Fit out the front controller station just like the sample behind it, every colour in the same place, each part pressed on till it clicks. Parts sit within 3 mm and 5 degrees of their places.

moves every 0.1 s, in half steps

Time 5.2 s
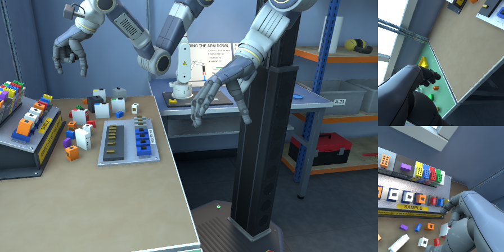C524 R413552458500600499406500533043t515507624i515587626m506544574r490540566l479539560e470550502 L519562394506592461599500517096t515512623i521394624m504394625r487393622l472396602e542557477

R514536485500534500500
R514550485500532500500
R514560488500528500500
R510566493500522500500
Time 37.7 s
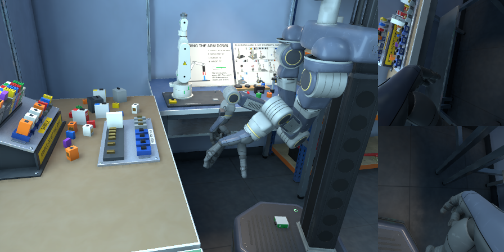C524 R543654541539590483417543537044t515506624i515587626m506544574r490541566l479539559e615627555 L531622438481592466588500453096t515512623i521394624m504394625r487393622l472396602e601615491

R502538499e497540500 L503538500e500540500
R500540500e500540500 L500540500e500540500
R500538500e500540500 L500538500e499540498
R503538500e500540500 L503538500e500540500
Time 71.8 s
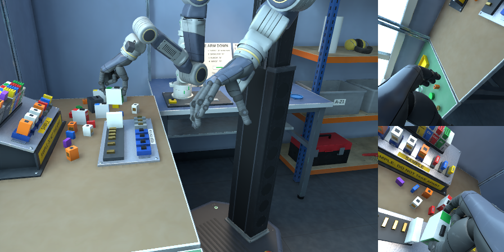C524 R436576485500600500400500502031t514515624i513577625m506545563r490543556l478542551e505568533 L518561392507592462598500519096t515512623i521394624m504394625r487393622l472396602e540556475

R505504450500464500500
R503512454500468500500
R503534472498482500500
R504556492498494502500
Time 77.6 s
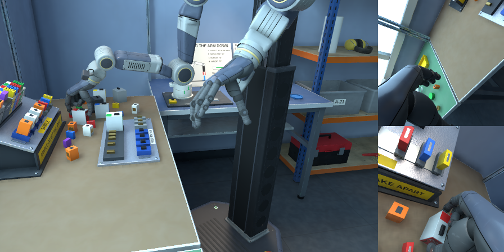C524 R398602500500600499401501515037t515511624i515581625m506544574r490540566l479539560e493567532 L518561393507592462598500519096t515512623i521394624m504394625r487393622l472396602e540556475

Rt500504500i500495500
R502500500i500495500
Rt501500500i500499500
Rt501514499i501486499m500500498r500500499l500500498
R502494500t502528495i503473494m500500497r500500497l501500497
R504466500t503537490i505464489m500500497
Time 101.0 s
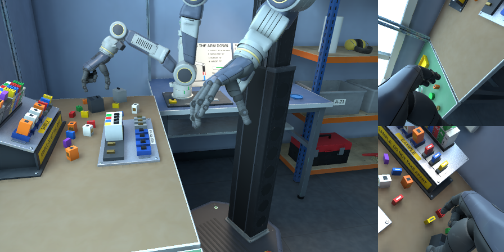C524 R409582522500600500413500450044t515506624i514587625m507543574r490540566l479540559e498568532 L518561393507592462598500519096t515512623i521394624m504394625r487393622l472396602e540557475

R462512585500488502500e454492521
R467522571502490500500
R479532548502494500500
R491536524
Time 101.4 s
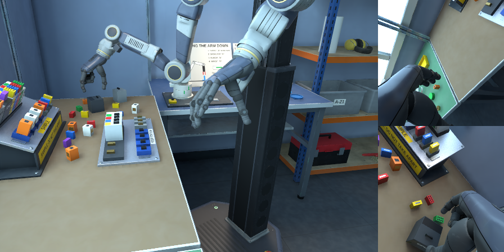C524 R402587535500600500417500445044t515506624i514587625m507543574r490540566l479540559e490566536 L518561393507592462598500519096t515512623i521394624m504394625r487393622l472396602e539556475

R498524508502498502500
hold
R504498500500500500500
hold
hold
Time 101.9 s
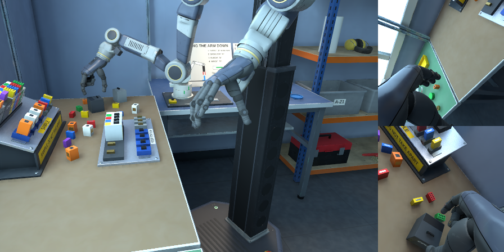C524 R402590536500600500417500444044t515506624i514587625m507543574r490540566l479540559e491566536 L518561393507592462598500519096t515512623i521394624m504394625r487393622l472396602e540556475

R502522500
R502546500t500505501i500494501
R504552500t500506501
R504546500i500494500
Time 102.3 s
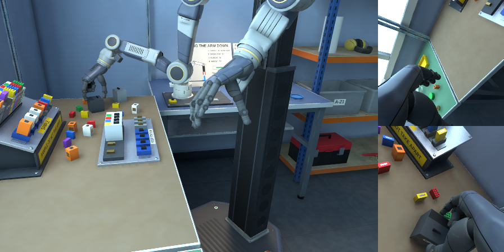C524 R402598537500600500417500444038t515510625i514582626m507543574r490540566l479540559e493567535 L518561393507592462598500519096t515512623i521394624m504394625r487393622l472396602e540556475

R502526500t500503500i500496500
R502506500500502502500t500502500i500495500
Rt500502500i501500500
R502498500500500500500t500503500
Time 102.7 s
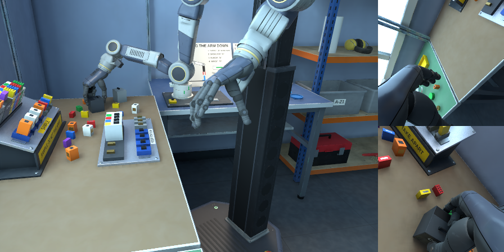C524 R402602537500600500417500445034t515512625i515579626m507543574r490540566l479540559e494567534 L518561393507592462598500519096t515512623i521394624m504394625r487393622l472396602e540556475

Rt501506499i501492499
R502494500t502520497i502477496m500500497r500500498l500500498
R504468496t503533492i504465490r500500497
R506436490t503536490i505464489m500500497l501500497
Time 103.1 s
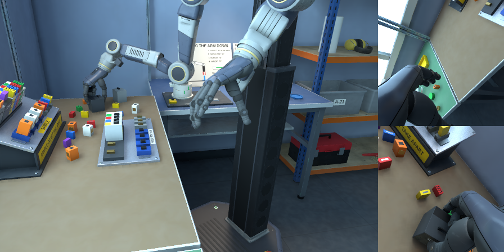C524 R402599536500600500417500445031t515514624i515577625m507543572r490540564l479540558e494567534 L518561393507592462598500519096t515512623i521394624m504394625r487393622l472396602e540556475

R515418472500504500500t503539489i504463488m500500497r500500497
R525416451500506500500m500500497r500500497l501501498
R533428431500508500500i503463487m500500497l500500498
R538446417500510500500m500500497r500500497l500500498
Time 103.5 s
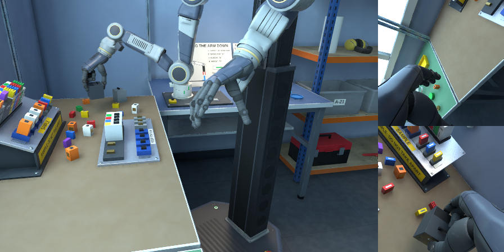C524 R406583526500600500414500448030t515515625i513577625m507543568r490540561l479540555e494567533 L518561393507592462598500519096t515512623i521394624m504394625r487393622l472396602e540556475

R542462409500512500500
R544472405500512500500m500500497r500501497l500501498
R546482403500512500500
R546488403498512500500
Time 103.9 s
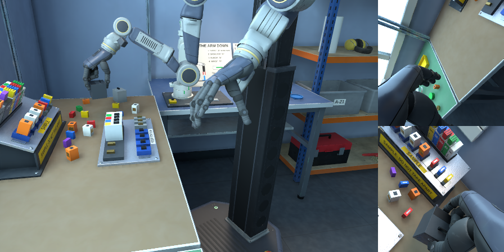C524 R416577506500600501410500457030t515515625i515577625m507544565r490541558l478541553e501568532 L518561393507592462598500519096t515512623i521394624m504394625r487393622l472396602e540556475

R544492403498512500500m500501498r500501499l500501498
R544496403500512500500
R546498403500512498500
R546498403498512498500m500501499r500501499
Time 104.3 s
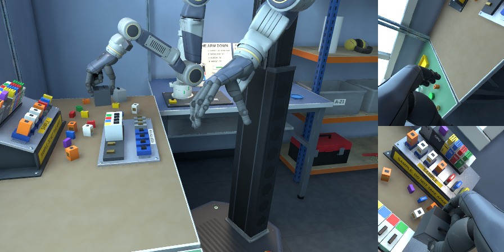C524 R426576484500600500406500465031t515515625i515577625m507545563r490542557l478542551e502568532 L518561392507592462598500519096t515512623i521394624m504394625r487393622l472396602e540556475

R544498403498512500500
R544498405500512500500
R546498405500512500500
R544498405498512500500e441488463
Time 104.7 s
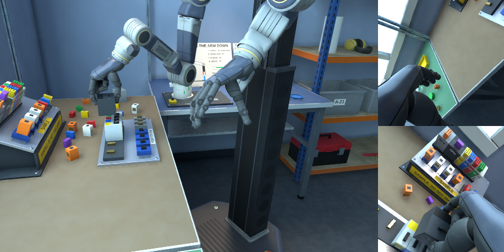C524 R435576462500600500403500474031t515515625i515577625m507545562r490542556l478542551e493567527 L518561392507592462598500519096t515512623i521394624m504394625r487393622l472396602e540556475

R540502413498510500500
R534512427500508500500
R523536458
R508556488
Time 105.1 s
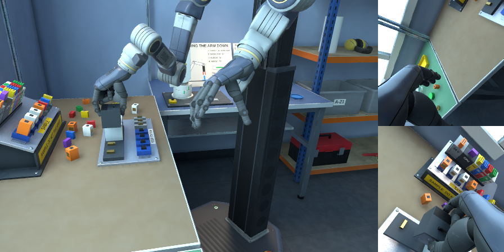C524 R442580447500600501402500480031t515515625i515577625m507545562r490542556l478542551e486565520 L518562392507592462598500519096t515512623i521394624m504394625r487393622l472396602e540557475

R502558502
R500550506498502500500
R500536506
R500520506
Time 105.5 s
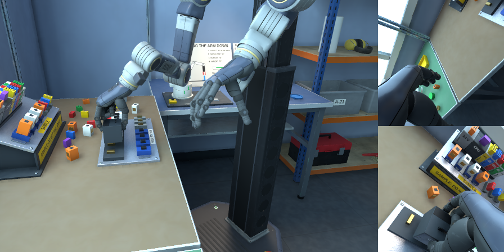C524 R442591447500600500402500480031t515515625i515577625m507545562r490542556l478542551e490566524 L518561393507592462598500519096t515512623i521394624m504394625r487393622l472396602e540557475

hold
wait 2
R502498502
hold
hold
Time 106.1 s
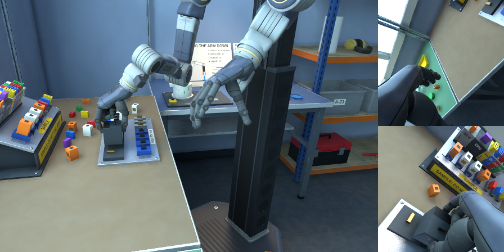C524 R442593448500600500402500480031t515515625i515577625m507545562r490542556l478542551e491566525 L518561392507592462598500519096t515512623i521394624m504394625r487393622l472396602e540557475

R500500506
R500502510498500498500
R500504508
R500506502
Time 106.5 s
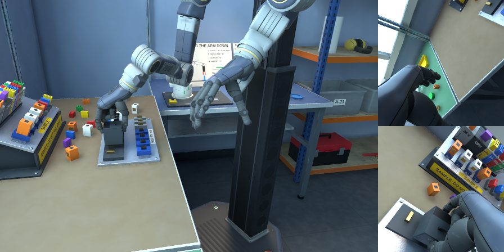C524 R442593449501600499402501480031t515515625i515577625m507545562r490542556l478542551e492567526 L518561392507592462598500519096t515512623i521394624m504394625r487393622l472396602e540557475

R500510500
R502514500
R502520502
R502526502
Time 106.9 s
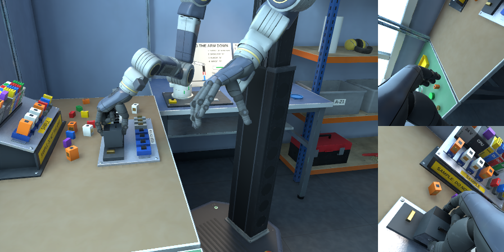C524 R442596448500600499402500480031t514515625i515577625m507545562r490542556l478542551e493567526 L518561392507592462598500519096t515512623i521394624m504394625r487393622l472396602e540557475

R502532502
R502536504
R502530504
R504530504
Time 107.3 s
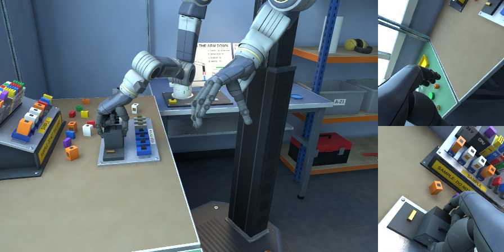C524 R442597448500600498402499480032t514514624i515576625m507545562r490542556l478542551e494567526 L519561393507592462598500519096t515512623i521394624m504394625r487393622l472396602e540556475

hold
hold
R502516502
R502506502t503530494i504472493
R500504502t501510499i501490499
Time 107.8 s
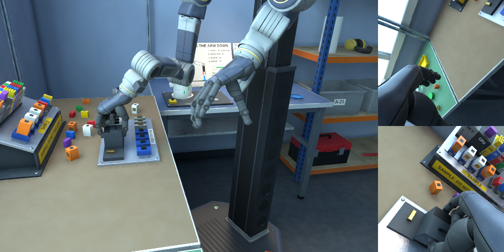C524 R442597448501600499402501481032t514514624i515576625m507545562r490542556l478542551e493567526 L518562393507592462598500519096t515512623i521394624m504394625r487393622l472396602e540557475

R502502502t500499500i500501500
Rt499498500i499502500
Rt500498500i500503500
R502500502t500497500i500504500
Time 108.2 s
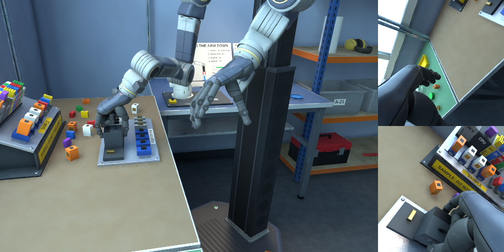C524 R442597448501600499402501480037t514510624i515578625m507545562r490542556l478542551e493567526 L518561392507592462598500519096t515512623i521394624m504394625r487393622l472396602e540557475

Rt501493500i500510500m500499505r500500503l500499504
Rt501496500i500507500m500498507r500499504l500499503
R502494500m500499508r500500505l501498506
R502468500t500501500m500500506r500500504l500500503
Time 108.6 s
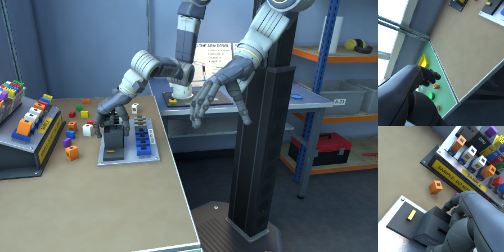C524 R442597448501600499402501480044t515506624i515586625m507544569r490542560l478540554e493567526 L518561392507592462598500519096t515512623i521394624m504394625r487393622l472396602e540557475

R500440506500498500500m500500505r500500504l500500503
R497440532500484500500r500500502l500500502
R491456560500472500500r500500502
R490476574500466500500
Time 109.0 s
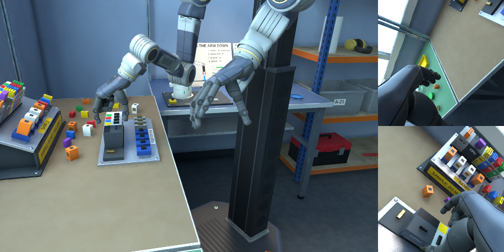C524 R441587453501600499404501472044t515506624i515586625m507543574r490542564l478540558e496567529 L518562392507592462598500519096t515512623i521394624m504394625r487393622l472396602e540557475

R490490578500464500500r500499501l500500501
R488496578500464500500r500499501
R488498576502462502500
R488500574502462502500r500499501
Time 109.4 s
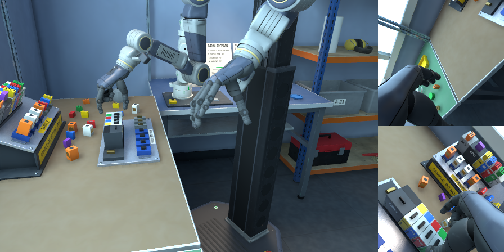C524 R438584472501600499417500444044t515506624i515586625m507543574r490541565l478540559e510568534 L518561393507592462598500519096t515512623i521394624m504394625r487393622l472396602e540557475

R488500576500464500500l501499501
R488500576500464500500
R490500576502462502500
R490500576502462502500
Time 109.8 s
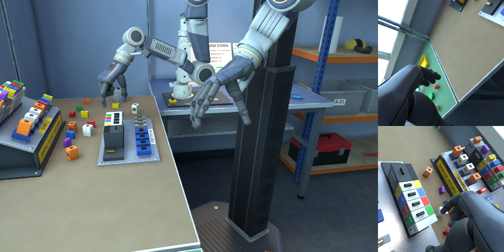C524 R435584487501600499433500426044t515506624i515586625m507543574r490540566l479539560e514568532 L518561392507592462598500519096t515512623i521394624m504394625r487393622l472396602e540557475

R490500576500462500500
R488498576500464500500
R488498576500464500500
R488500576502462500500
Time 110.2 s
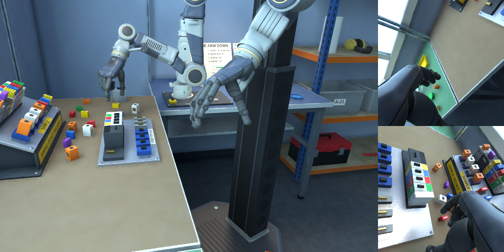C524 R432584506500600499459499409044t515506624i515586625m507543574r490540566l479539560e506568531 L518561392507592462598500519096t515512623i521394624m504394625r487393622l472396602e540557475

R490500576502462500500
R490498576500464500500
R488498572500466500500e443492525
R489498562502470500500e457490547
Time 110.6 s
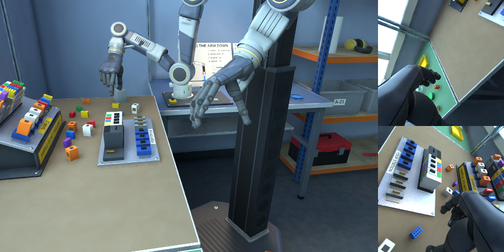C524 R428584523500600499486499401044t515506624i515586625m507543574r490540566l479539560e493567534 L518561393507592462598500519096t515512623i521394624m504394625r487393622l472396602e540557475

R493498552502474500500e473488569
R495500546502478500500e484484576
R493500554502474500500e484476586
R491500568500468500500e478466598
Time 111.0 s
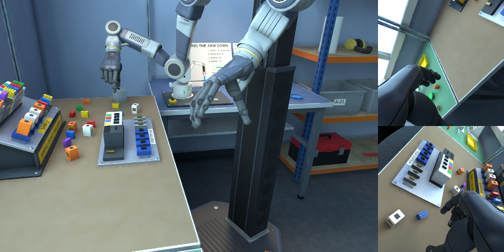C524 R426584534500600500507500400044t515506624i515586625m507543574r490540566l479539560e489563550 L518561393507592462598500519096t515512623i521394624m504394625r487393622l472396602e539556475

R490500576500466500500e476456601
R490500576500464500500e474448593
R490498574500464500500e474442583
R490498574500464500500e472438573
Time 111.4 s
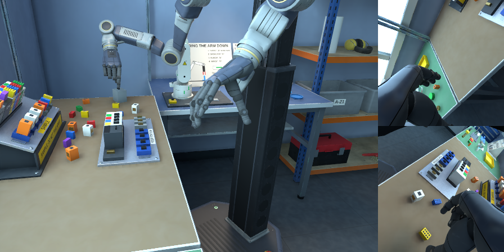C524 R424585549500600500530500405044t515506624i515586625m507543574r490540566l479539560e483552571 L518561393507592462598500519096t515512623i521394624m504394625r487393622l472396602e540556475

R490502574500464500500e471438561
R490506574500464500500e469442549
R493518558500472500500e475454535
R497530536500482502500e484468520
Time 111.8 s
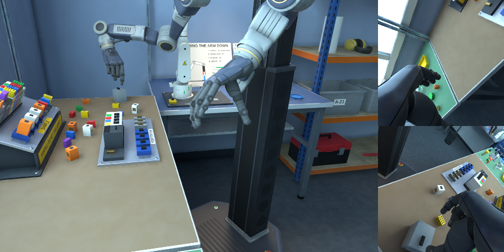C524 R421587567500600500556499417044t515506624i515586625m507543574r490540566l479539560e477540582 L518561393507592462598500519096t515512623i521394624m504394625r487393622l472396602e540557475

R498524518500490502500e492482510
R502508506
R502500500
R502498500502500500500
